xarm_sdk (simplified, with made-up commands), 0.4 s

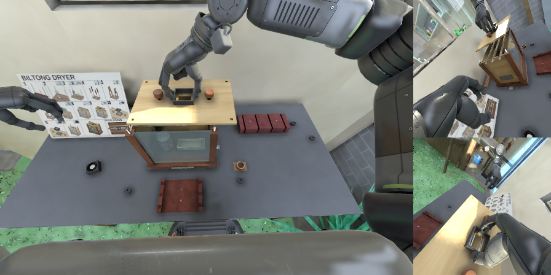R 419 52 336, -1 0 -100, 3 100 0, 51, tips 15 14 124, 24 80 125, 7 80 125, -10 43 56, -22 42 51. L 379 449 278, 12 -17 -98, -56 80 -20, 40, tips 15 -19 124, 24 -74 126, 6 -74 125, -10 -40 66, -22 -39 60. Base. Head -2 54. Camera 90 0 614, 54 -2 -84, -3 -100 0
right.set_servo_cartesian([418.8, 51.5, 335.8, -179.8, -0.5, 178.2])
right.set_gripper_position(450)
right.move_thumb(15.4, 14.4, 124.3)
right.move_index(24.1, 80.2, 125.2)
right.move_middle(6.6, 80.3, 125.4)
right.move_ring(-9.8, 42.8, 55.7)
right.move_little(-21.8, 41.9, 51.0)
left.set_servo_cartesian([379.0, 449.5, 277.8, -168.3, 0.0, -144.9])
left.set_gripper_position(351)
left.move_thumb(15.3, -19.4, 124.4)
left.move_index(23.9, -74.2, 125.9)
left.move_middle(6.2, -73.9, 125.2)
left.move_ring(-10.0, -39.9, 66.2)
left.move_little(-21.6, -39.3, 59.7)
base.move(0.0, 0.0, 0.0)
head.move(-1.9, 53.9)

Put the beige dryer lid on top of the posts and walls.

right.set_servo_cartesian([432.9, 93.8, 313.5, -179.9, -0.1, 179.5])
right.set_gripper_position(322)
right.move_thumb(16.3, 29.4, 122.3)
right.move_index(23.2, 73.3, 124.5)
right.move_middle(6.3, 73.6, 124.0)
right.move_ring(-10.0, 42.3, 55.9)
right.move_little(-21.1, 41.0, 51.8)
left.set_servo_cartesian([379.0, 449.6, 278.2, -168.2, 0.2, -144.9])
left.set_gripper_position(350)
left.move_thumb(15.3, -19.6, 124.4)
left.move_index(23.8, -74.3, 125.9)
left.move_middle(6.1, -73.6, 125.2)
left.move_ring(-10.0, -39.8, 66.2)
left.move_little(-21.4, -39.3, 59.8)
head.move(-2.0, 53.9)
